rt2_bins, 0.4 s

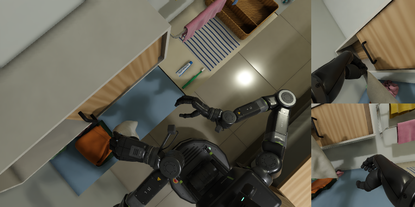R 488 -115 199, 47 75 -47, 86 -28 43, 44, tips 15 17 124, 21 76 126, 4 77 126, -13 77 122, -28 79 109. L 573 151 448, 60 24 -76, -61 -48 -63, 0, tips 14 -47 123, 21 -53 126, 3 -46 125, -13 -47 121, -27 -49 109. Base. Camera 501 34 1179, 9 -8 -99, -67 -74 0

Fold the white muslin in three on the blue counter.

0 127 152 134 162 124 118 138 128 128 128 128 128 128 128 128 128 128 128 128 128 128 128 132 130 127 121 131 156 254 128 128 128 128 128 128 128 128 128 128 128 128 128 128 128 128 128 128
